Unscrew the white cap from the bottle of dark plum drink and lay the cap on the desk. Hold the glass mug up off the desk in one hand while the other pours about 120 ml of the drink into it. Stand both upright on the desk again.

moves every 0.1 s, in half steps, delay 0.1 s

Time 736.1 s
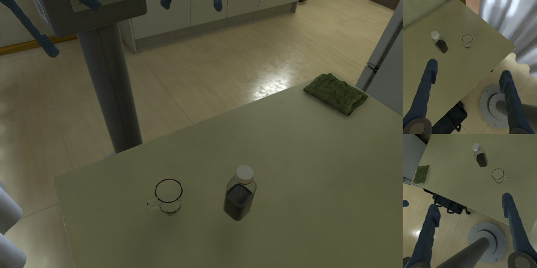C548 R437569386568573491456531416124e335571358 L492572423486573433406512533124e552571514

hold
R504502498502502502500 L500502498500502500500
R508508494 L500508494500504502500
R520516486506506508500 L502516486498510506500
R530526478510510512500 L504526478498516510500
R546536467516516518500 L506538466494520516500
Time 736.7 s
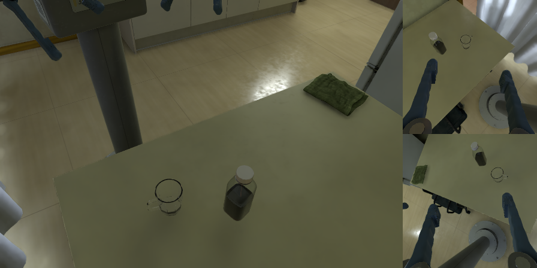C548 R439571384565575491453531418124e337571357 L492573421482573433407511536124e552573514

R559548457520522522500 L505550454490524522500
R569556449520526526500 L505556446484524528500
R573560447520530528500 L507560444478522532500
R573562445520530530500 L509558444474516532500
R573562447518532530460 L509558446470510532500
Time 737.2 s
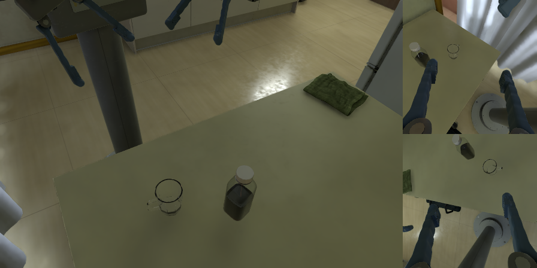C548 R454583373547588494431532435124e357570353 L494586410455558432415497553124e546594520

R573562445516532528460 L511556446470502532500
R573564447514532528460 L511554448468496532500
R571566447512534528500 L511552448468490530500
R569566449512534530500 L511550448468486530500e420606513
R565566451510534528460 L511550450468482528500
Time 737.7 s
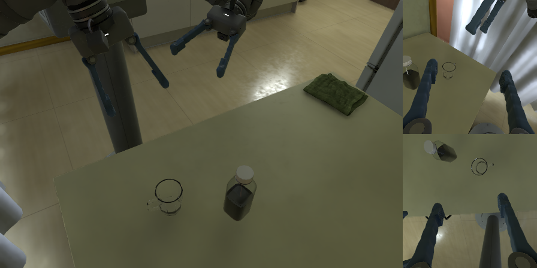C548 R469596362527596497413523455095e374568352 L496596399446532422416490554124e536612524

R561564453508532528482 L511550452470476526500
R555562459506528524500 L513550454472472524500
R548556465504526522500e578486523 L513548454474468524500
R538548472502522518500 L515548454478466522500
R530540478500518514500 L515548454480464520500
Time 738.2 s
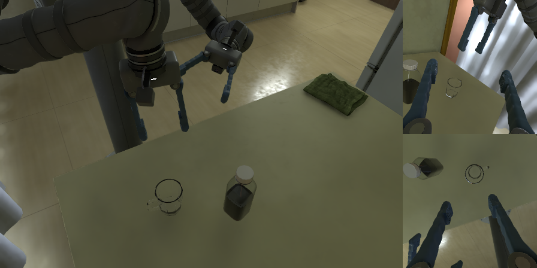C548 R481610353506600500403506477066e394565356 L498607388458503409410483541124e516633525

R520526486500512508500 L512538466486470516500e432540497
L506522480e496502510
Le552466521
Le580448523
Le584440519
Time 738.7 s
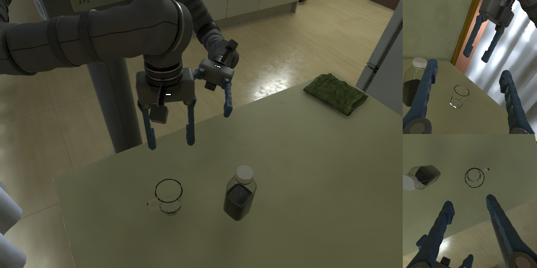C548 R484614351501600500401501484066e402564359 L500613383473493404407477528124e511637526

R500500500 Le580436515
Le574436509
L500502498500498500480e568438501
R502504498500500502500 L504514486496488504500e572428485
R504506496500502502500 L510528474494476510500e558442469
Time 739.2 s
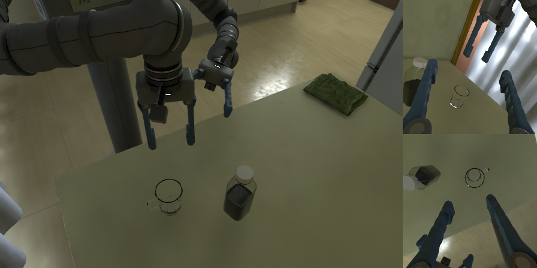C548 R484614351501600500401501484066e402564359 L500613382474493404406477527124e524626528

R504506496500522502500 L516540466494466512500e523480458
R502504498500548502500e506496502 L520548462496460512500
R500502500500580500500e502498502 L517554458500456510500
R502500500500606500500e500496500 L517554458504454510500
R500500500500622500500e500498500 L517554458510454508500
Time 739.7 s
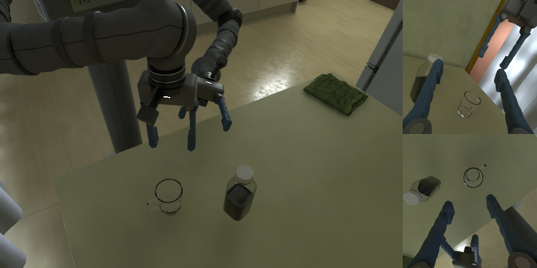C548 R485615350500600500401500517066e403564360 L503622374501488401405470502104e528623520

R500500500500628500500 L517554460514454506500
R500500500500628500500e500500500 L518556462518456504500
R500502500500630500500e500500500 L518556464520458502500
R500500500500630500500e500496500 L520552466524460502500
R500500500500630500500 L518550466528464500500
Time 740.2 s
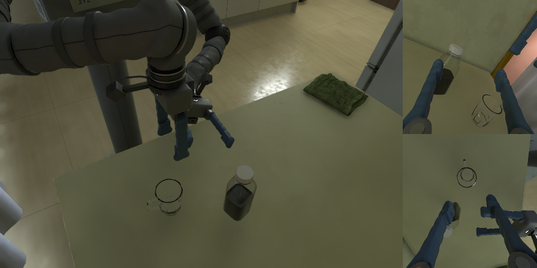C548 R485615350500600500458500591066e403564360 L507634365534499406411468468104e516633506

R500500500500610500500 L518550468532466498500
R500500500502586500500 L518548470536468498500
R500500500500552500500 L518546474536472496500
R500500500500526500500 L518542478536476496500
L516538484532480496500
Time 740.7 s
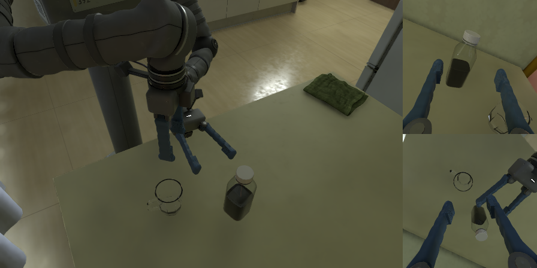C548 R485615350500600500525500597066e404566360 L511644359556520419421482441104e504637491

L514530486530482496500
L512524490526486496500
L510518492520490496500
L508514494514494498500
L504510496510496498500
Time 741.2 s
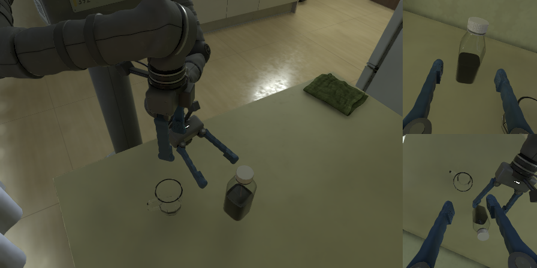C548 R485615350500600500526500596066e404566360 L514650356565532431428497430104e496636481

hold
L502502500502498500500
hold
hold
L504502496
L510506490
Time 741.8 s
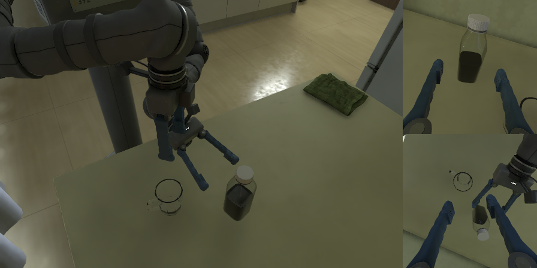C548 R485615350500600500526500596066e404566360 L515651355567534434429500429104e495636479

L520512478
L530518468500502500500
L534520462
L538520462
L537518460
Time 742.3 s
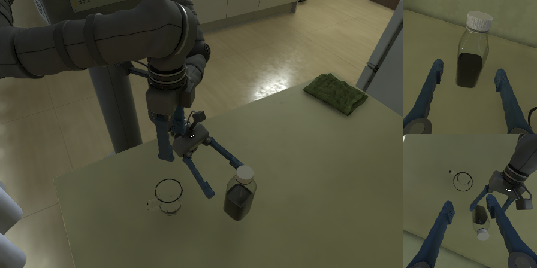C548 R485615350500600500526500596066e404566360 L520655349566534433429500430104e497632474

L540516461500502500488
L534514466
L528508472
L520504478
L514502486
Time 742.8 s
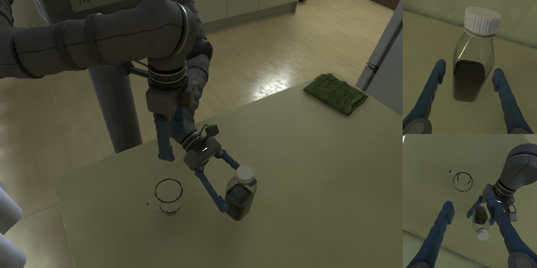C548 R485615350500600500526500596066e404566360 L528657342566534433429500430092e498627467

hold
hold
hold
L500500500500500500460
hold
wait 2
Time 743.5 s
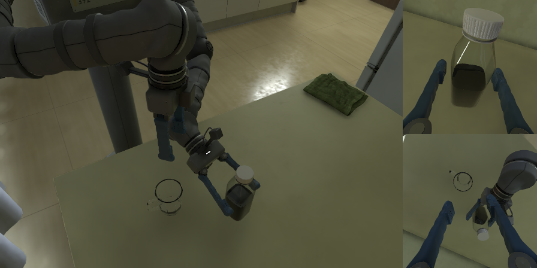C548 R485615350500600500526500596066e404566360 L529658340566534433428500430090e498627467

hold
L500500500
L500498500
L500490500
L498480504500500500495
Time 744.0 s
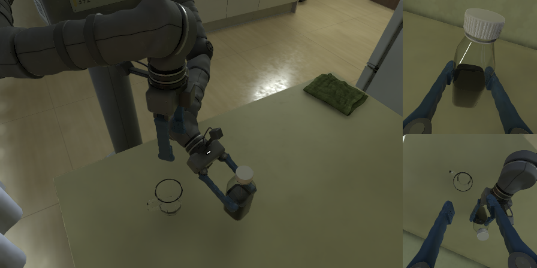C548 R485615350500600500526500596066e404566360 L529658340566534433428500430057e498627467

L492466520
L483462540
L471468566
L463482586
L459492599
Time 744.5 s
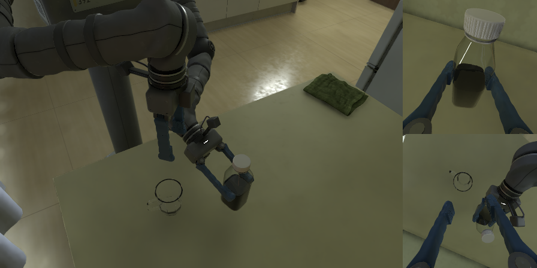C548 R485615350500600500526500596066e404566360 L525652348565534433428500430057e500632476

L457496603
L457498605
L457498605e495534584
L459498599
L461498591
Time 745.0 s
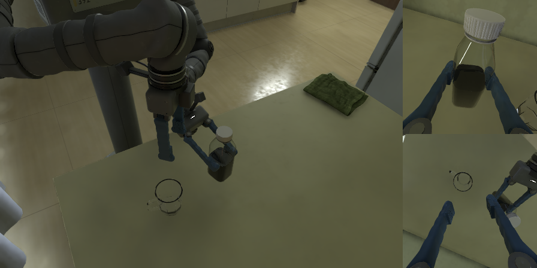C548 R485615350500600500526500596066e404566360 L517651369565534432428500430057e500639492

L467498576
L475498562
L483500542
L488500528
hold
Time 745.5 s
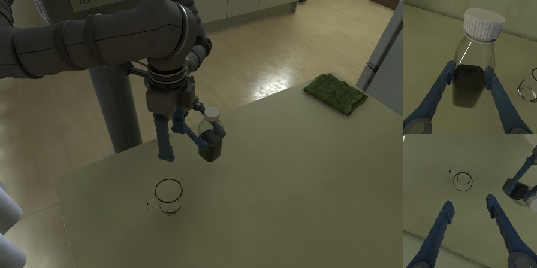C548 R485615350500600500526500596066e404566360 L510651385566534433428500430057e498643506

L496500506
hold
hold
hold
R504500508 L500498500
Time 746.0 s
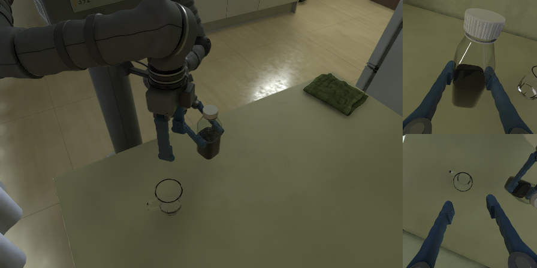C548 R485615350500600500526500596066e404566360 L510651387566534433428500430057e498644507

R510500518
R520498538
R531496556
R541496573
R549496585
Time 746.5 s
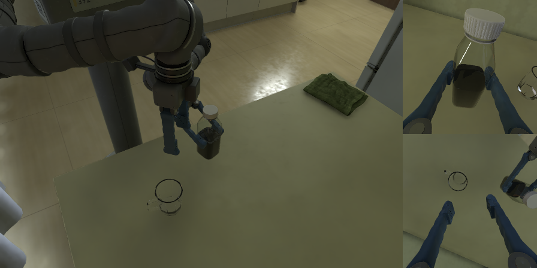C548 R488615356500600500526500596066e407566362 L510651387566534433429500430057e498644507

R551496591
R553496593
R553496593
R551500593
R545514581500502500500
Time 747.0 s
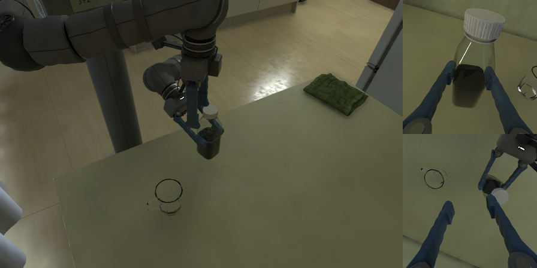C548 R499614375500600500526500596066e418567368 L510651387566534433429500430057e497644507

R537532566
R525546544
R514552524502500498492
R506550512
R502542504
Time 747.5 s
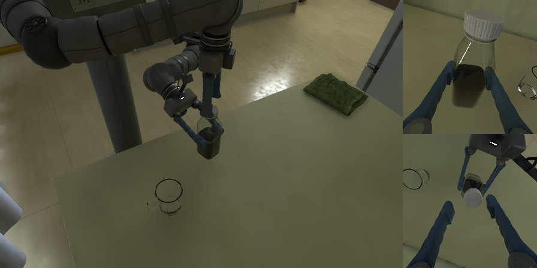C548 R507621388499600500527500596066e426571375 L510651387566534433428500430057e498644507

R500530502
R500518498
R500510498
hold
hold
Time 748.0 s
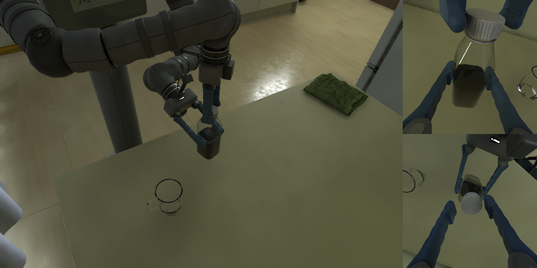C548 R507627389500600501527499596058e426576376 L510651387566534433428500430057e498644507

R500500500498500500460
R500500500498500500460
R500500500500500500460
hold
R500500500500500500460
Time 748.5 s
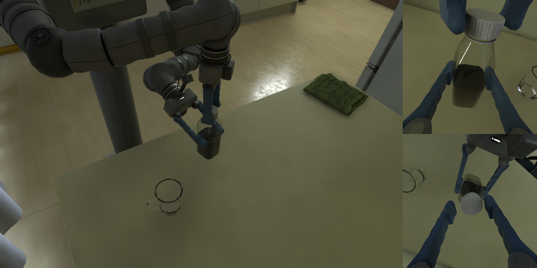C548 R507627389500600500527500596045e426576376 L510651386566534433428500430057e497644507

R498498498500500500460
hold
hold
hold
R500500498500492500500
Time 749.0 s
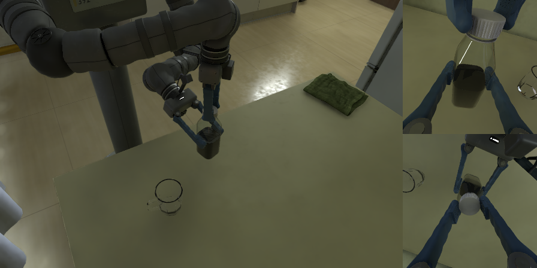C548 R507627389500600500527499596039e425576376 L509651386566534433428500430057e497644507

R498500498500480500500
R498500498500458500500 L500500502500502502500
R498500498498436500500 L500500502500504502500
R500500498498408500500e500480496 L502500500500508502500
R500498498498388500500e500476496 L502500500498508500500
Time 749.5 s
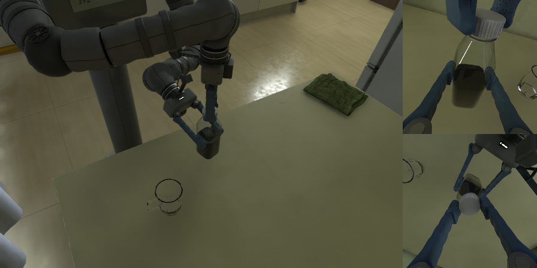C548 R507627389501600501506499600039e425574375 L509651386565534433428501431057e498644507

R498498498498376500500 L500500500498510500500
R498498498498374502500 L500500502500510500500
R498498496498372502500 L500500502500510502500
R500498496498372500500 L500500502500510502500
R498498496498372500500 L500498502498510500500
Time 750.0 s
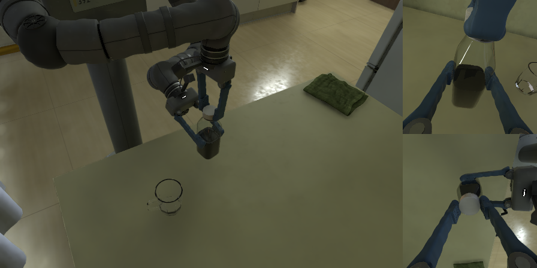C548 R507627389500600501420500560039e425567374 L509651386560535428423501436057e503641509

R498498496498372500500 L500498502498510500500
R500498496498372500500 L500498502498510500500
R498500496498372500500e500476500 L500500502500510502500
R498500496498372500500e500478500 L498500502500510500500
R498500496498370500500e502478502 L498500502500510500500
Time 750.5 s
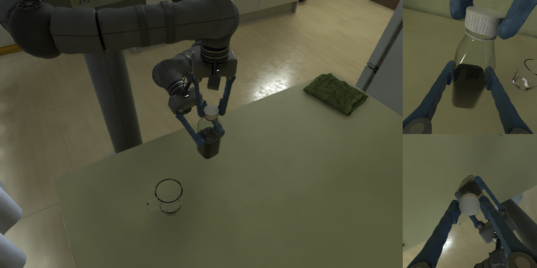C548 R507627389500600501403501477039e425562373 L509651386555534424419500442057e507639512

R498498496496370500500 L498498500500510498500
R500498496496370500500 L500498502500510498500
R500498496494372500500 L500500502502510498500
R500498496494372500500 L498500502502510498500
R500500496494372500500 L498500502502510498500
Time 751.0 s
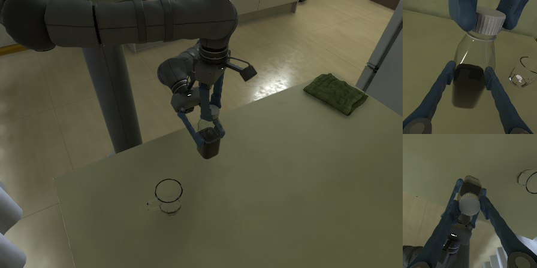C548 R507627389501600502464503407039e424558373 L509651386549534419415499448057e512637514

R500500496494372500500 L498500502502510498500
R502498496494370500500 L498500502502510498500
R502498496494370500500e506482506 L496500502502510500500
R502498496496370498500 L496500502502510500500
R502498498496372498500 L496500502502510500500
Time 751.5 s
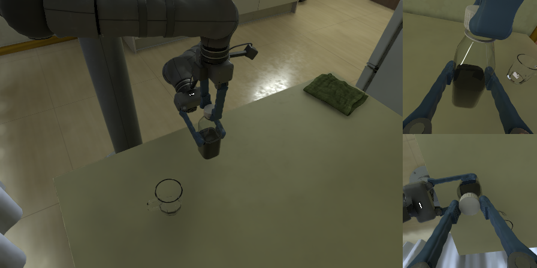C548 R507626389500600502557502418039e425553374 L509651386543533416411499454057e516634516

R502498498498372498500 L496500502502510500500
R502498498498372498500 L496500502502510500500
R502498498498372498500 L498500502502510500500
R500498498498372498500 L498500500500510500500
R500498498498372498500
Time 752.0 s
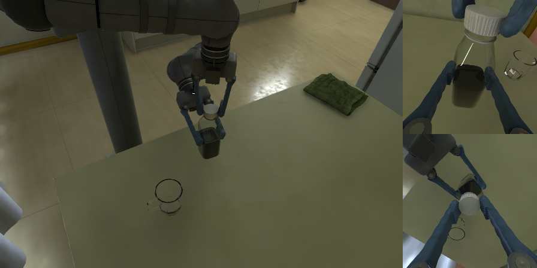C548 R507626389499600501600501510039e426549375 L509651386536534413408501461057e521630518

R500498500500374498500 L500500502500506502500
R500498498500382500500 L500500502500504502500
R500498498500398500500
R500496498498422500500
R500494498500448500500
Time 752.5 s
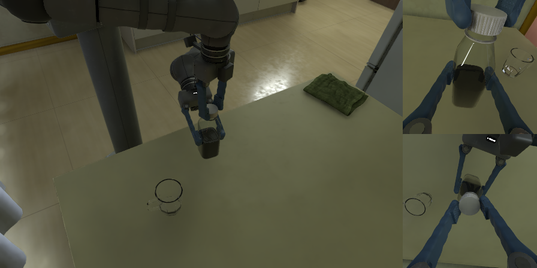C548 R507626389500600501561500579039e426546376 L508651386533535412406501465057e522628519

R498494500500472500500
L500498500
R498496500
hold
hold
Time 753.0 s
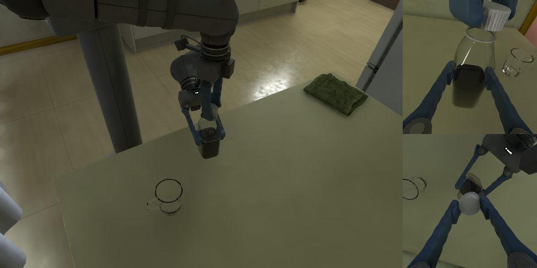C548 R507625389500600500540500592039e426545376 L508651386533535412406500465057e522628519

R500500500
hold
R500498500
R498490500
R494478498
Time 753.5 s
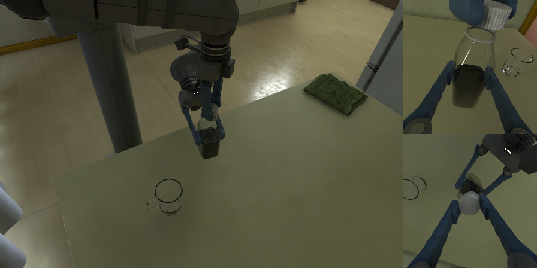C548 R507625389500600500541500591039e426545376 L508651386533534412406500465057e522629519

R476462494500510500500e474480482
R450456491500520500500
R420470485500534500500
R396492479500542502500
R382510476500548502500
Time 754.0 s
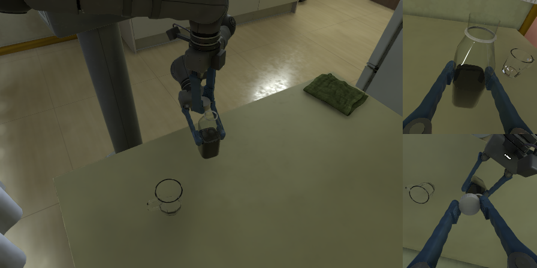C548 R500618387501600500550500587039e418541371 L508651386533534412406500465057e522628519

R376520476502550502500
R378532478502552502500
R384544479502552502500
R404568481500552502500
R426590485500550502500
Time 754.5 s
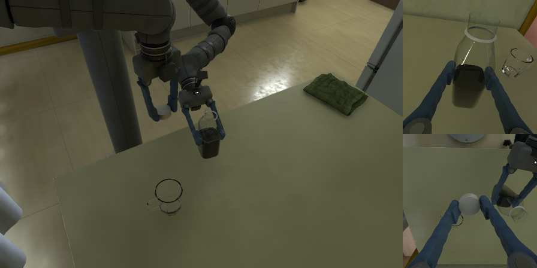C548 R473623382500600500579500562039e395542358 L508651386533534412406500465057e522628519

R454610493500550502500e468576480
R476620496500550500500
R492620500500550500500
R498616500500546500500
R500606500500542498500
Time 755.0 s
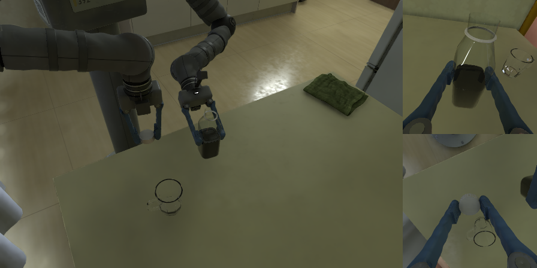C548 R463646380499600500596501528039e388557354 L508651386533534412406500465057e522629519

R500598500498536498500
R500584500498528498500
R500570500500520500500
R500556500
R500544500
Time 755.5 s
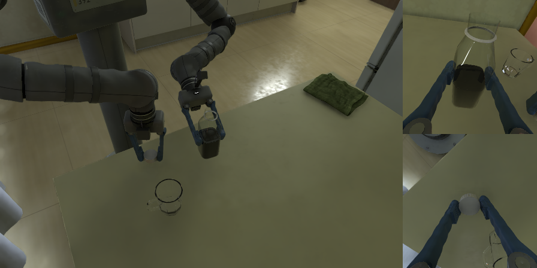C548 R463668380499600500600501501039e390573356 L508651386533534412406500465056e522629519

R500532500
R500520500498500498523
R500510500
hold
R500502500500500500500
